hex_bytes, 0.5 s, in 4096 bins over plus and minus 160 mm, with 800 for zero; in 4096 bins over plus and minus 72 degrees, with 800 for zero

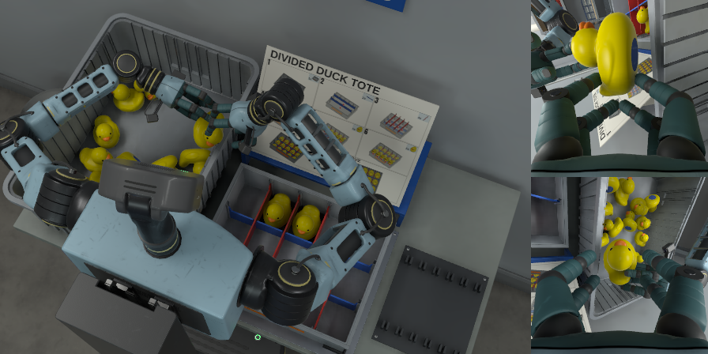R -110 1374 737, -58 81 12, -79 -59 14, 54, tips 19 -35 131, 19 35 131, -19 35 131, -19 -35 131. L -149 1426 814, 87 32 -38, -19 92 34, 35, tips 19 24 131, 19 -27 131, -19 -8 126, -19 7 126. Base. Camera 1699, -1 91 41, 100 1 0

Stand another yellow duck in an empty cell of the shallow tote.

7FC8058087FF7FC7FF8288008008008008008008008008008008008008027F0817805800805D15800800800800800800800800800800800800800800800
